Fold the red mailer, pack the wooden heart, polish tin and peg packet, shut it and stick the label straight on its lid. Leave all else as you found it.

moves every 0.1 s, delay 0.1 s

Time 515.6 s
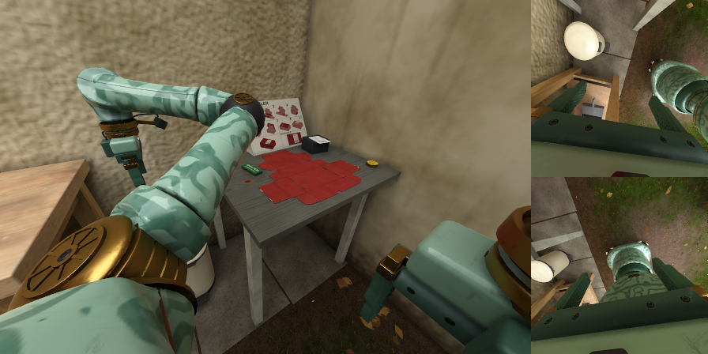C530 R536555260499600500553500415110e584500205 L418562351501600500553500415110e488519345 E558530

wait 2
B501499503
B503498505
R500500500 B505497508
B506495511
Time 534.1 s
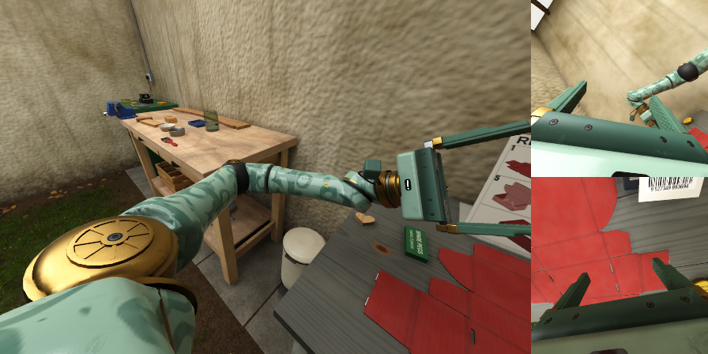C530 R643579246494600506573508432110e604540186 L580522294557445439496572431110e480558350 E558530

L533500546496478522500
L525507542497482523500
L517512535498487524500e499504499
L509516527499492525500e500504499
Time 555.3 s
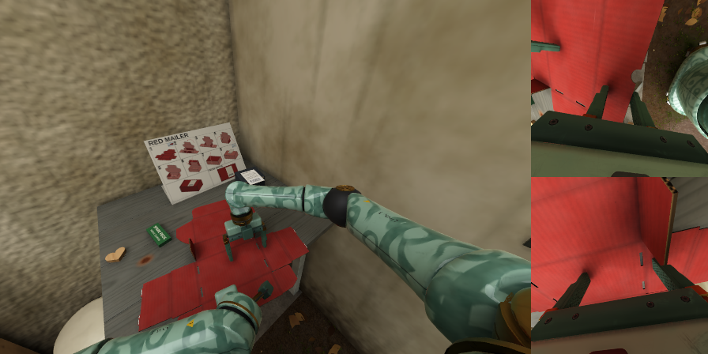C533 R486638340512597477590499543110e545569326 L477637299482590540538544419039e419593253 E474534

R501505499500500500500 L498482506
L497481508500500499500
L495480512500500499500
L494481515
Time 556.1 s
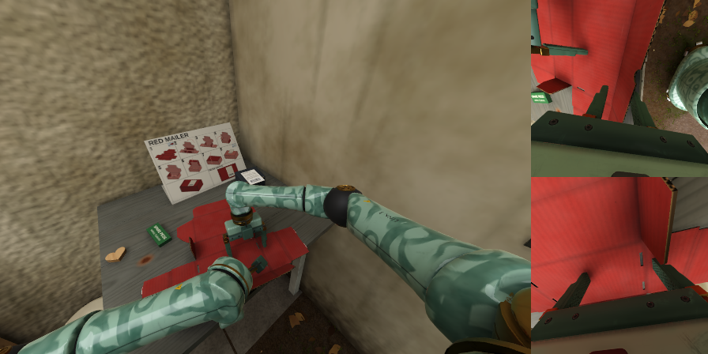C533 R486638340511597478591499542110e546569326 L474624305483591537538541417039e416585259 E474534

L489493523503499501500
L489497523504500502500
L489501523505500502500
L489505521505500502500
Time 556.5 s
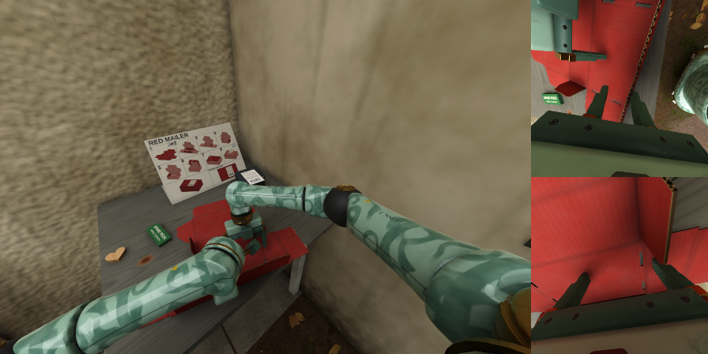C533 R486638340511597478591499542110e546569325 L470621314482590539538543418039e416584259 E474534

L490509520504499502500
L491513517504499502500
L493515513504500502500
L495516508503500502500
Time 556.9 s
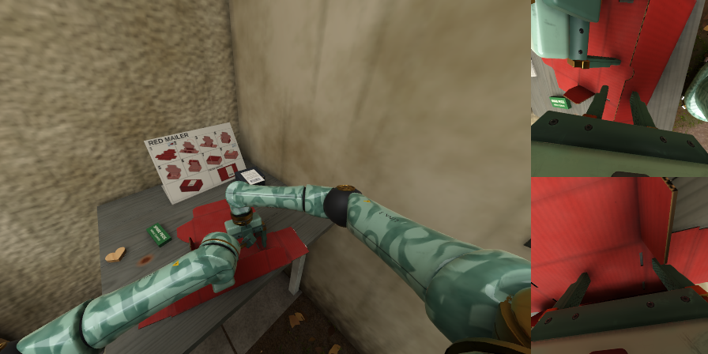C533 R486638340511597478591499542110e546569325 L467624322480588544538548421039e417585259 E474534

L496518505503500502500
L497519504
L497520503500500501503
hold
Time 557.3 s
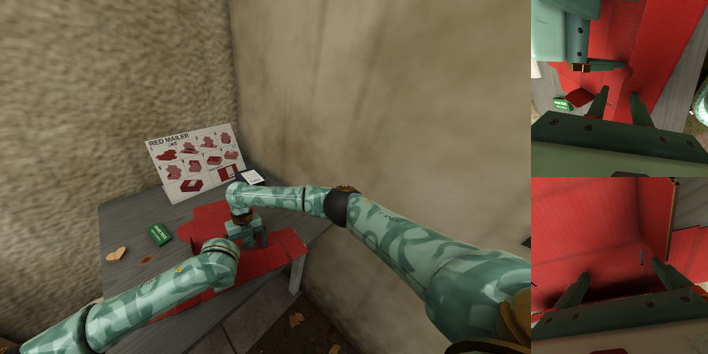C533 R486638340511597478591499542110e545570326 L466627325479585548536553423037e416586259 E474534

hold
L498518501
hold
hold
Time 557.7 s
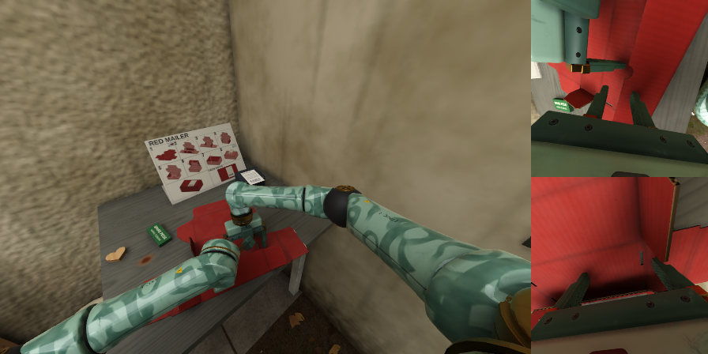C533 R486638340511597478591499542110e545569326 L465627325478585549536553423039e417586259 E474534

L499515500
L501506496498500500500
L503494491496500499500
L506484484495500498500
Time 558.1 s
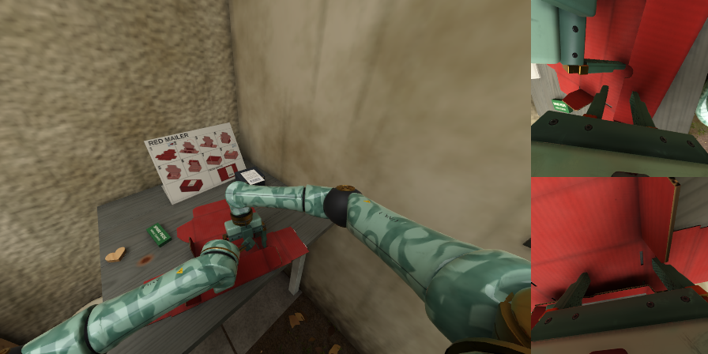C533 R486638340511597478591499542110e545569326 L465628325478585548536553423039e417586258 E474534

L509477479495500497500
L511476478491500496500
L511476479485500494500
L508480478483500493500
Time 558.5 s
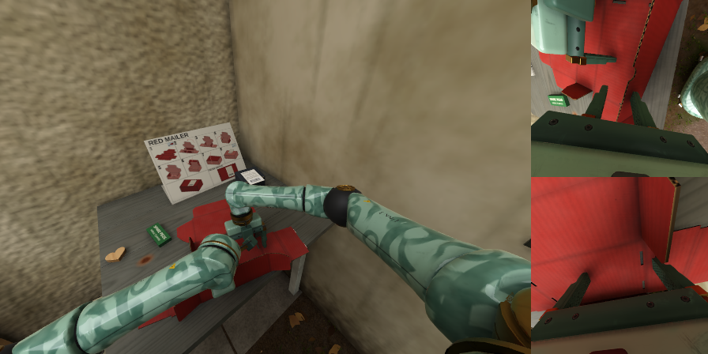C533 R486637340511597478591499542110e546569326 L469620316482590540538544419041e416584259 E474534

L505484474484500493503
L499491464485499493500
L493498453485499493500
L488505447485500493500e471499482
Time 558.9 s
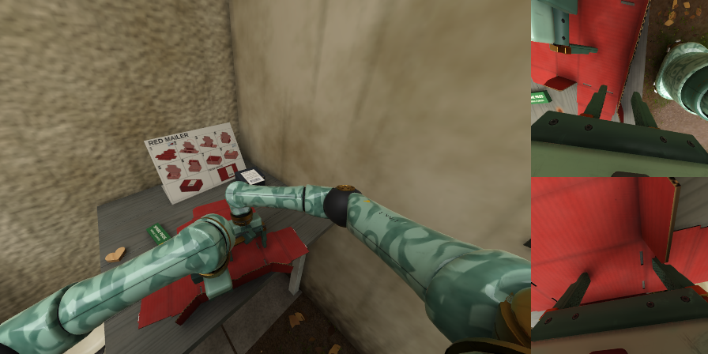C533 R486638340511597478591499542110e545569325 L471614305491598519541521411044e412577262 E474534

L484509445485500494500e470506476
L482518456489500496500
L480528470494500498503
L484525484
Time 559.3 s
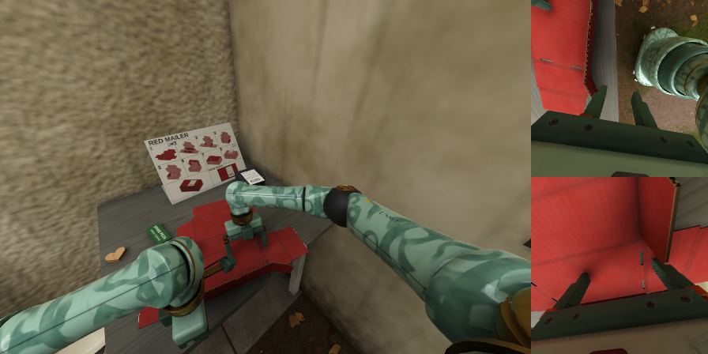C533 R486638340511597478591499542110e546569326 L464618285500600502543502410044e401579252 E474534

L492512494
hold
hold
hold
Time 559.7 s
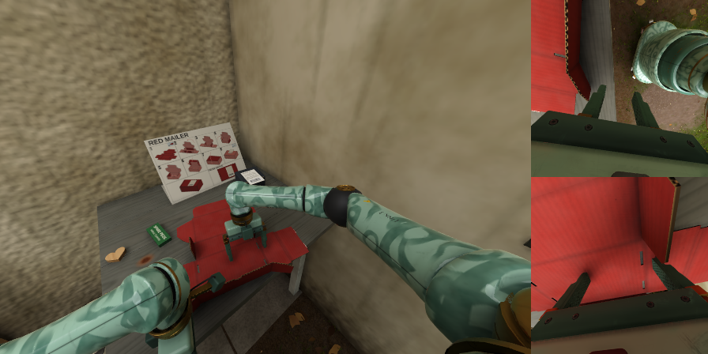C533 R486638340511597478591499542110e546569325 L460624280500600500542500409047e398584246 E474534

hold
hold
L497513502500501500500
L493524506
L488524511
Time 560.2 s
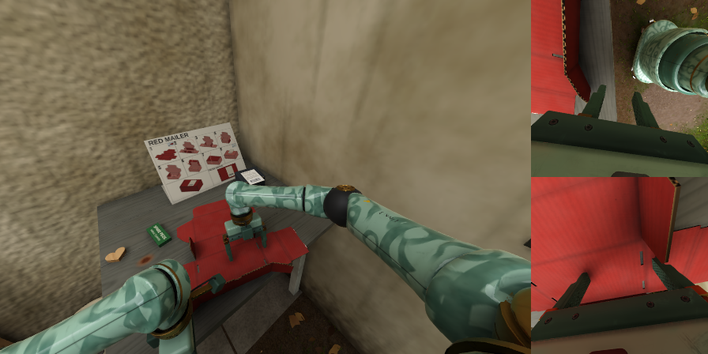C533 R486638340511597478591499542110e545569325 L459628281500600499542499409047e398586245 E474534

L484514516e502512489
L482507519
L482503521
L486500521
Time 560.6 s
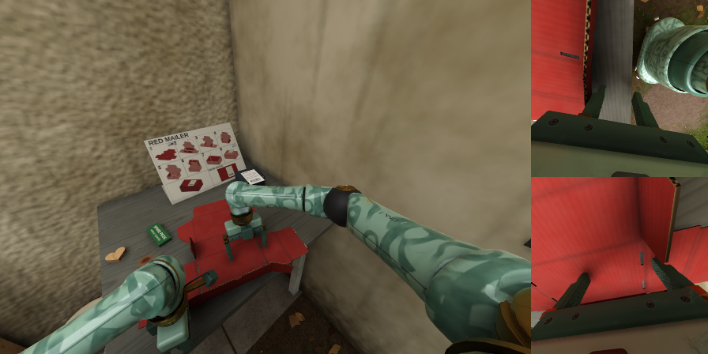C533 R486637340511597478591499542110e546569326 L453633288500600499542499409047e399591240 E474534

L490500521
L495500522
L499500523
L507499524
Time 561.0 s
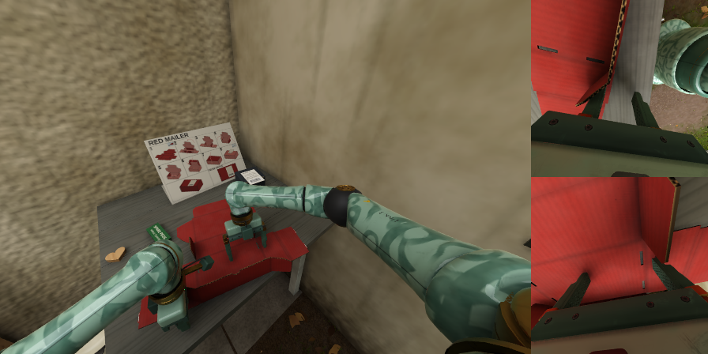C533 R486637340511597478591499542110e546569326 L449633297500600499542499409046e401590243 E474534

L516500524
L522501520e523502517
L522500513500501500485
L522500508
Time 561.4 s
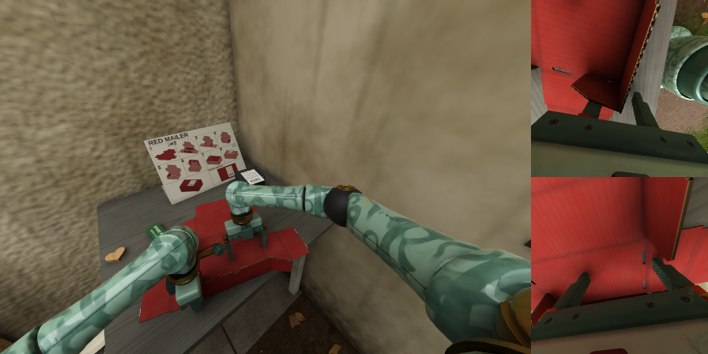C533 R486638340511597478591499542110e546569325 L455633305500600499542499409047e408589250 E474534

L522500505500501500473
L517500502
L512499500501500499495
L507500498
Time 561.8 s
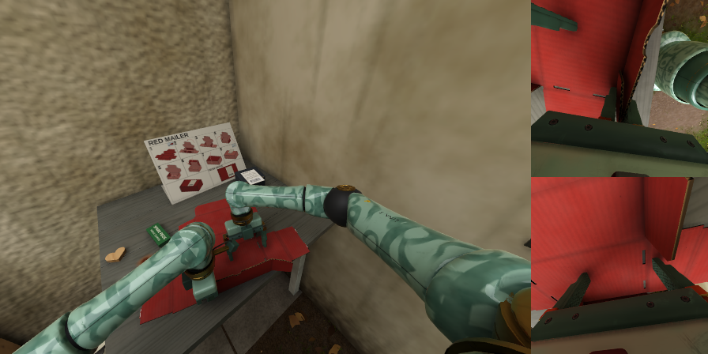C533 R486637340511597478590499543110e546569325 L463633307499600500541500409007e414589254 E474534

R500503499 L505499498
R500489499
R501474498500501500495
R506469497500497501500
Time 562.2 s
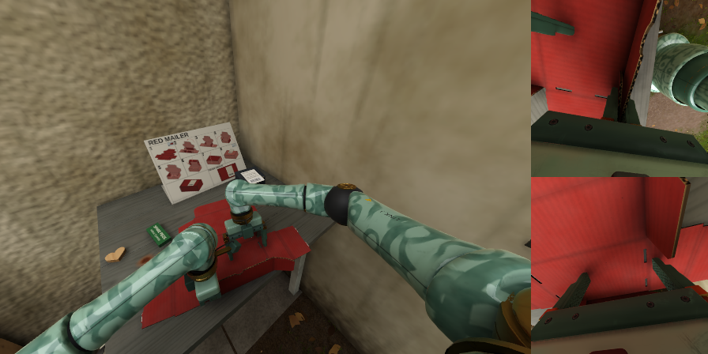C533 R486634339512597477590499543110e546568325 L464633307500600500542500409007e415589254 E474534

R511473495500492501491
R516480493501487502500 L500500499
R519485491501483503492
R521486490501482503500 L500500499500500500500
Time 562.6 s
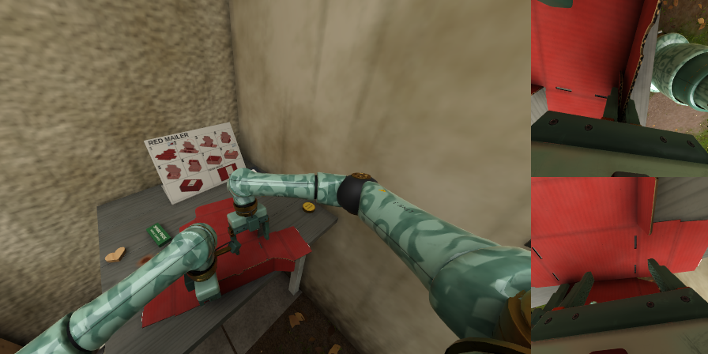C533 R491624337512597480584501555088e553562328 L464633307500600500541500409007e415589254 E474534

R521486491501482502492
R521486491501482502500
R521487490501481503491
R520488488501481503500
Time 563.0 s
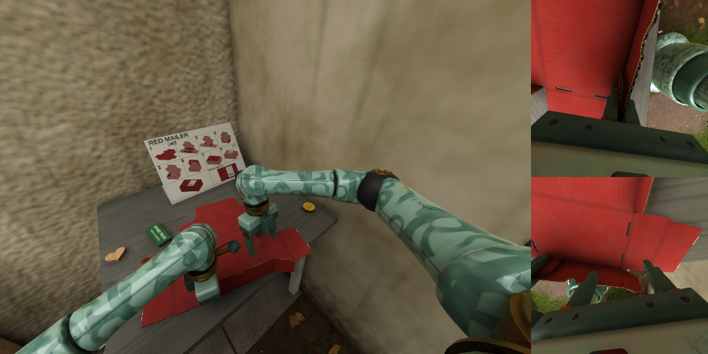C533 R500619333512598485566503575071e563560328 L464633307500600500541500409007e415589254 E474534

R519490486501481502495
R518493484501481502500
R517495482501482503495e520505494
R515497480501482503500
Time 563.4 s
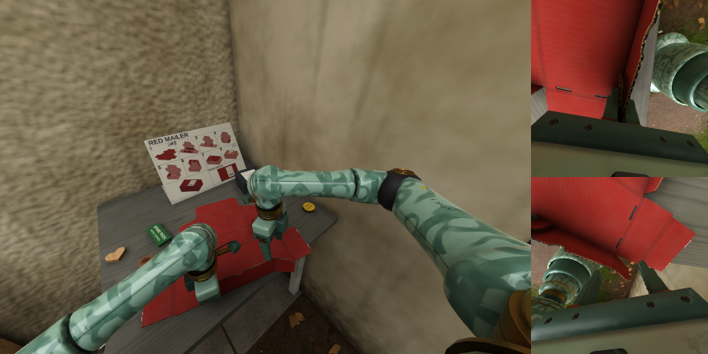C533 R507615328511599490543504590061e573559327 L464633307500600500541500409007e414589254 E474534

R514499479501482503495
R514500478501482502500
R514500477501481502495
R513500477501481503500
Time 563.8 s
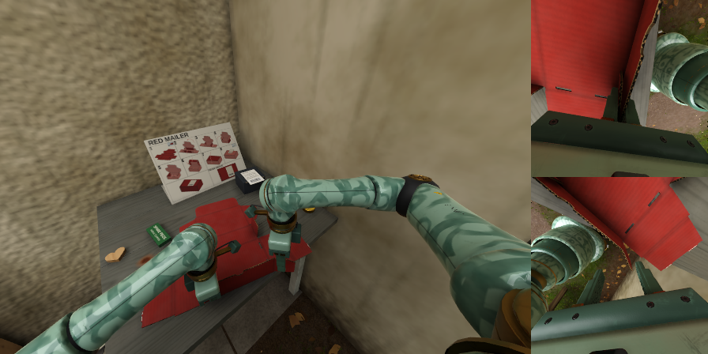C533 R513614319508599494518504598051e581561324 L464633307500600500541500409007e414589254 E474534

R512501478501482503495
R511504480501482503500
R509508483501482503500
R507512488501482503500
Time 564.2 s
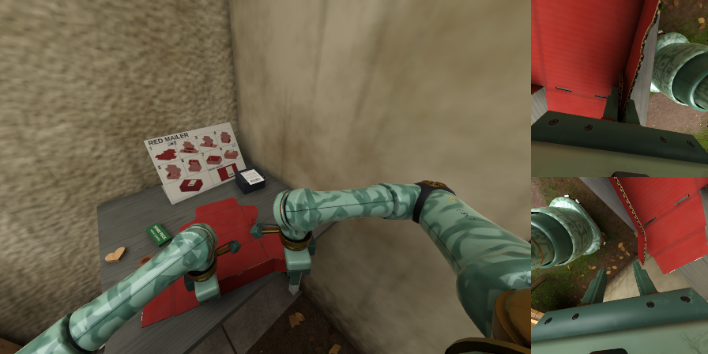C533 R518616310505600498491503600046e587563321 L464633307500600500541500409007e414589254 E474534

R504516492501482502500
R502521496501482502500
R500522498501483503500
R500514500501489502500
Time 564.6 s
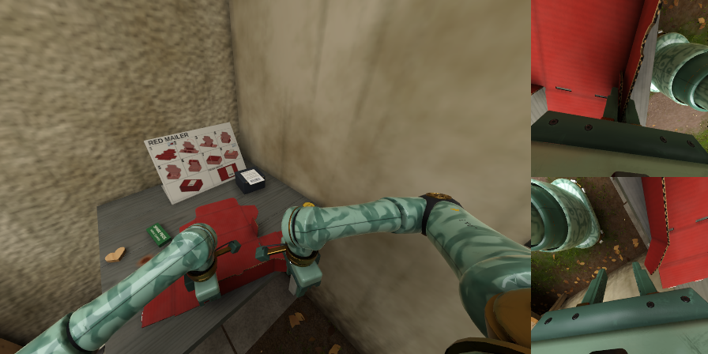C533 R520623307501600500465501594046e591568317 L464633306500600500541500409007e414589254 E474534

R500505500
Re501504498
hold
hold
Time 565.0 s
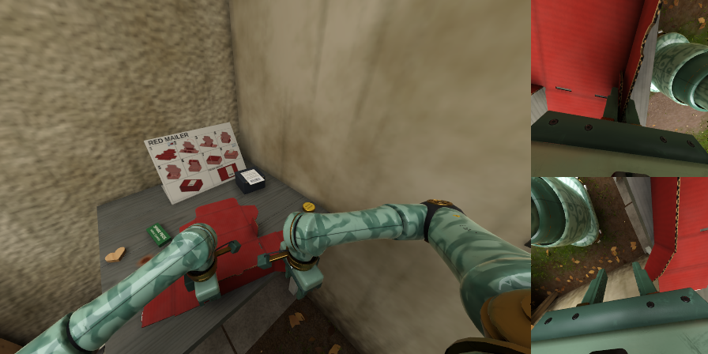C533 R519626307500600500459500591046e592571315 L464633307500600500541500409007e414589254 E474534

hold
hold
R503513502
R505524505500501500500
R505523512
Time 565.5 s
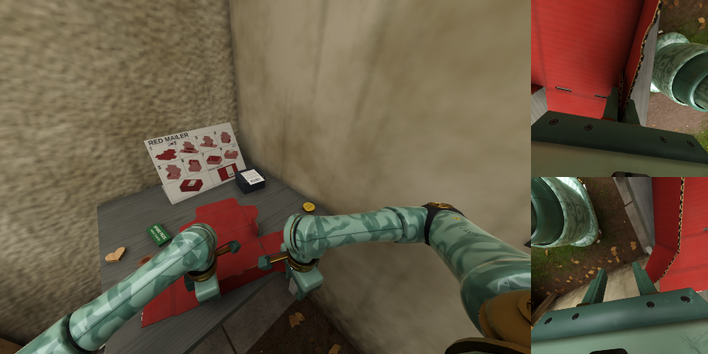C533 R520630308500600500459500591046e592573314 L464633307500600500541500409007e415589254 E474534

R502514520
R499507525
R496501526
R494499525
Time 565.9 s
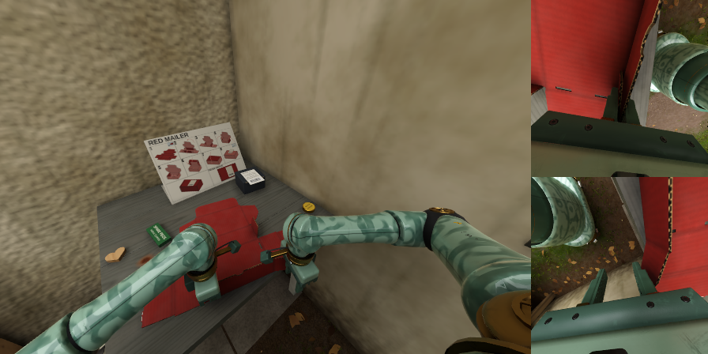C533 R521635317500600500460500591046e593575312 L464633307500600500541500409007e414589254 E474534

R492499521
R488499518
R483499515
R477499510
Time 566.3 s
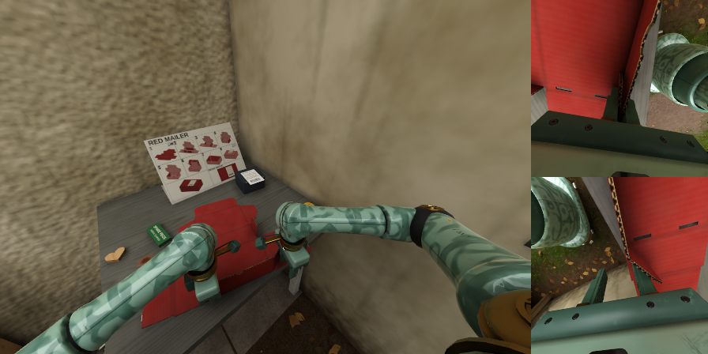C533 R516635325500600500459500591046e589575315 L464633307500600500542500409007e414589254 E474534

R473499504
R474499497
R477499492501500501486
R480499489
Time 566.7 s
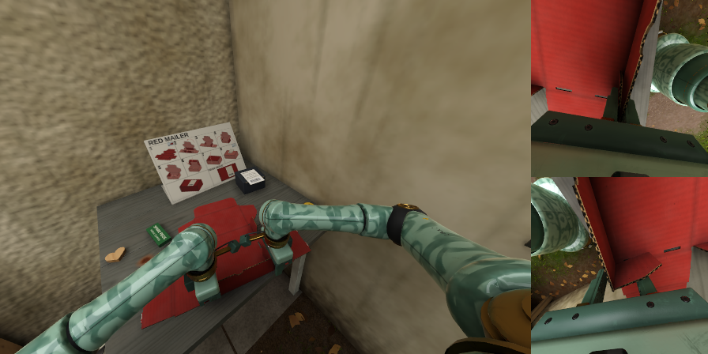C533 R506635326500600500460500591045e579577318 L464633307500600500542500409007e414589254 E474534

R482499487500500500480
R487500488
R492499491500500501494
hold
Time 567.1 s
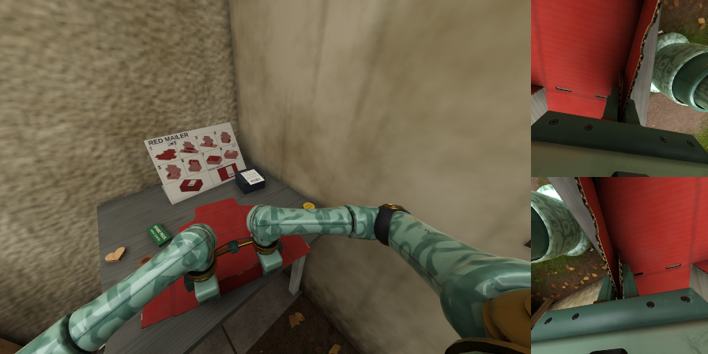C533 R500635322500600500460500592008e573579319 L464633307500600500541500409008e414589254 E474534

R498499496
hold
R498499497500499501512 L503500500499500499513
hold
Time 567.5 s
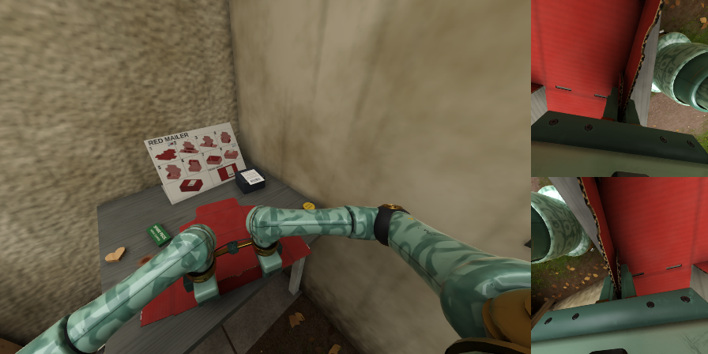C533 R500635321500600500460500592008e572579319 L464633306500600501541501409010e414590254 E474534

hold
L500499499499500500497
hold
hold
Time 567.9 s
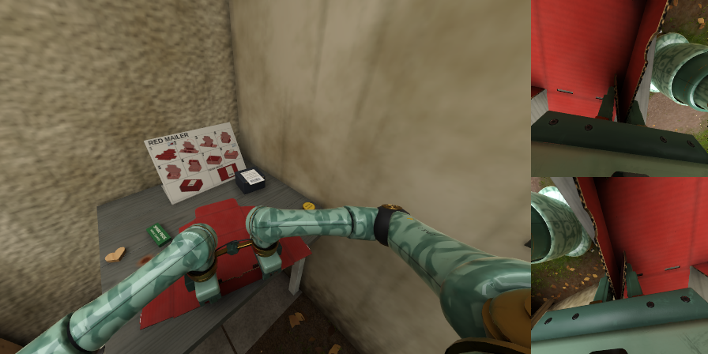C533 R499635321499600500459500591020e572579319 L464633306500600500541500409018e415589254 E474534

R501500500500500500520 L500499500500500500522
R503499503 L499498502
R506497507500500500524 L497497503500500500511
R512494512 L490494501
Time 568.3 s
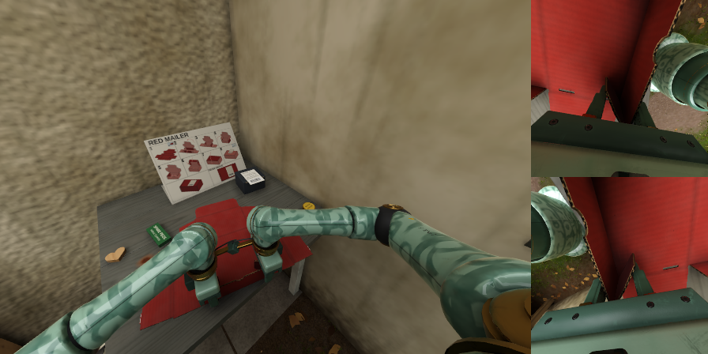C533 R500635321499600500459500591046e573579319 L464633307500600500541500409046e415589254 E474534

R517490514 L481490498
R522481512 L475481493
R523473510 L476473490e475485494
R515467511 L481467497e481480501
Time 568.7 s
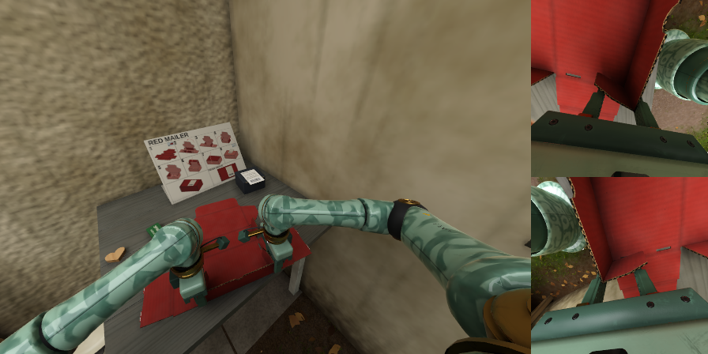C533 R508629327499600500459500591046e579575319 L456627305500600500541500409046e409586253 E474534

R505466513500501499500 L487466506e488476508
R498473514500503499500 L491473511499498500500
R495482514500507499500 L493482511499494500500
R494490512499512498500 L496490510498489501500
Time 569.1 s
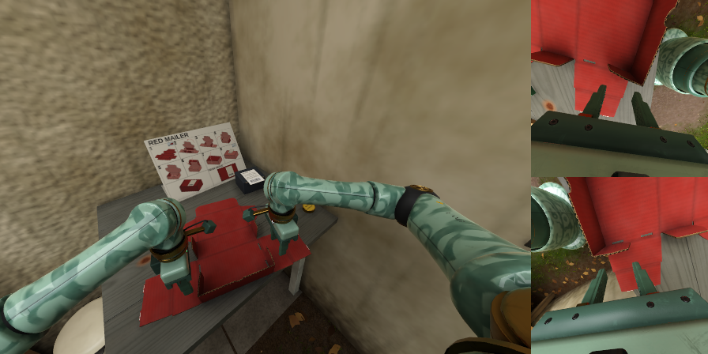C533 R509617332500600500462500593046e582566322 L451615308501600500543499410046e403577255 E474534

R493495512499516498500 L497493509497484501500
R492498513499518498500 L498496509497481501500
R492499513499519498500 L498498510498481502500
R492499512499519498500 L498499510498482502500
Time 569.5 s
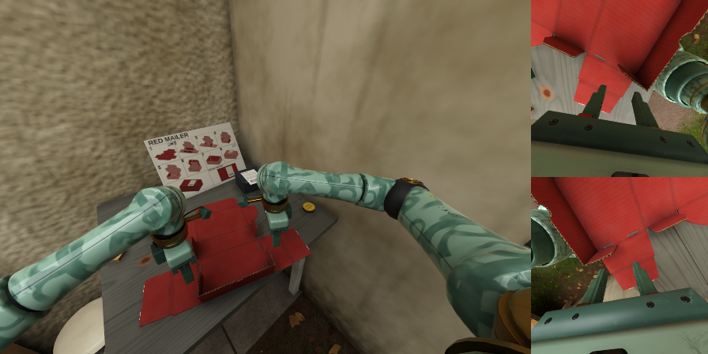C533 R506615338503600498485502599046e577563324 L449613312500600496563497422046e403571258 E474534

R491499513499519498497 L498499510498481501497e507494507
R491499512499518498500 L498499510497481501500e507495507
R491499512500518498500 L498499510497481501500e507494507
R492500513500518498500 L498499510498482501500
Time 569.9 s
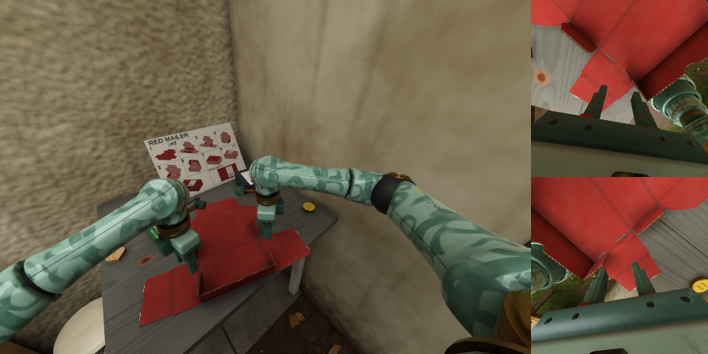C533 R503614343505600496513504599043e571561327 L448612316500600491582495443043e406568262 E474534

R491499513499519499500 L498498510498482501500
R491499512499519499500 L498498510498482501500
R491499512499519498500 L498499511498481501500
R491499512499518498500e484499502 L499499511497481502500
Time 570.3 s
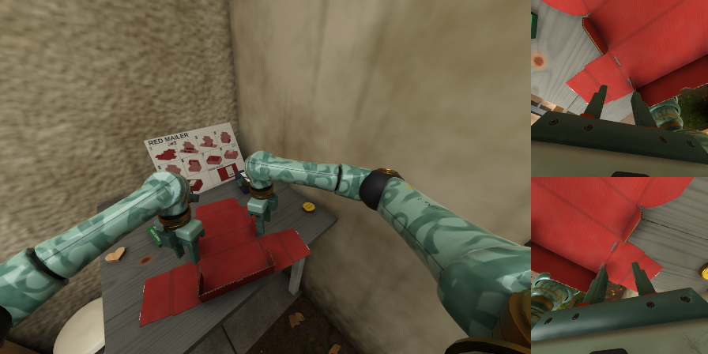C533 R499615349507600493539504592043e565559328 L447612321501599488594495467043e409565265 E474534

R491499513499518498500 L498499510497481501497
R491499513499519498500 L499498510498482501500
R490499512500519498497 L498498511498482501500
R491500511500518498500 L498499510498481501500
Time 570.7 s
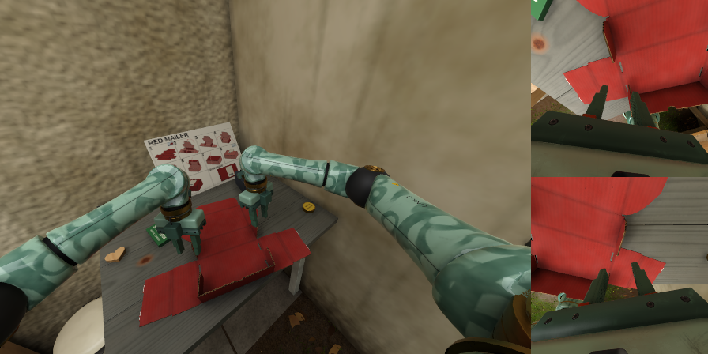C533 R495614354508599489563503578040e557558329 L447612325503599485600496494040e413562268 E474534

R492501512500518498500 L498499511498481502500
R493503510499518499500 L499499511498482502500
R494506508499519499500 L499499510497482501500
R496509506499519498500 L499499510497481501500
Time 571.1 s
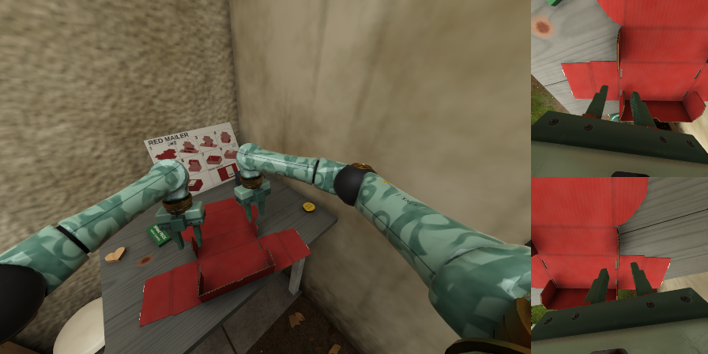C533 R492615359507599486581502558040e551557329 L446612330506598482598498521040e418559271 E474534

R497511504500517498500 L499498510498482501500
R499508501500511499500 L499499506499489501500
L500499502
L500499500
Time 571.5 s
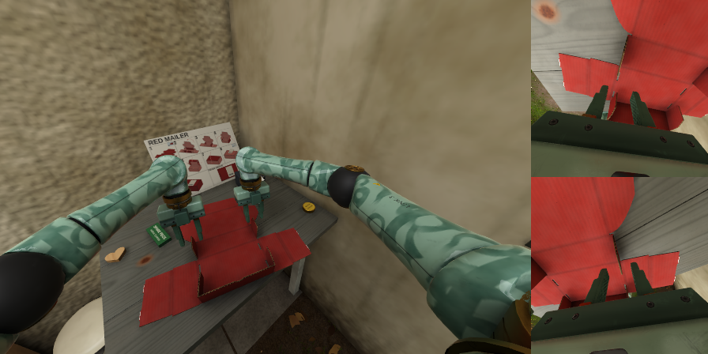C533 R491619360507598484592500540040e547558328 L445611333509598480591500541040e424556273 E474534

hold
R500499500
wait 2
R498513501500500500492
R497526504500501500484
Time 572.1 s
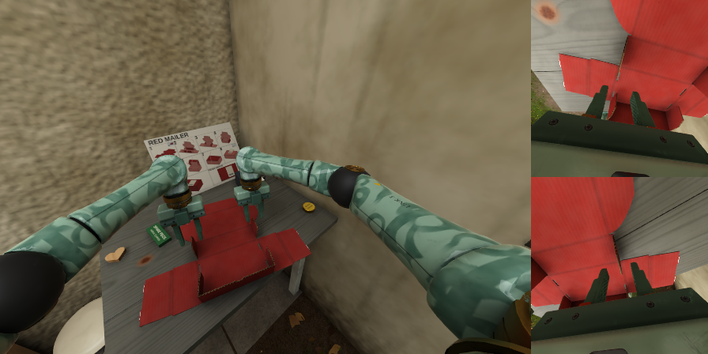C533 R491619361507599484591500540040e547558328 L445611334509598481591500540040e424556273 E474534

R497533505
R497530505501501500500
R498519502
R499507500
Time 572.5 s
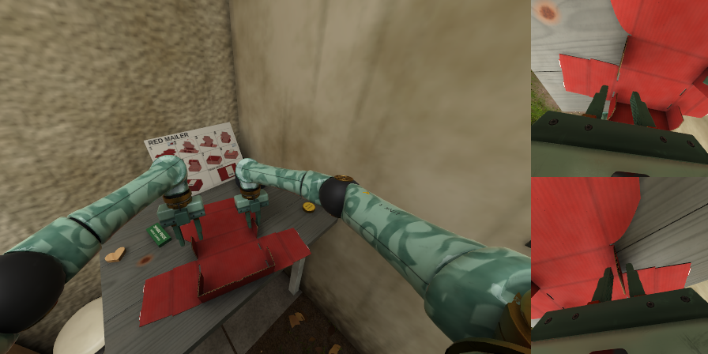C533 R489631362507598484592500539024e542564326 L445611334509598481591500540040e424556273 E474534

hold
hold
hold
R500499500500500500476
hold
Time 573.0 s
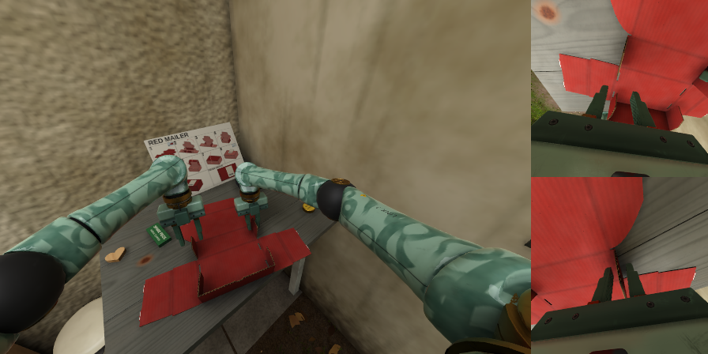C533 R489633363507599485592500539024e541565326 L445611334509598481591500540040e424556273 E474534

hold
hold
R501499499
R501497499506500503500
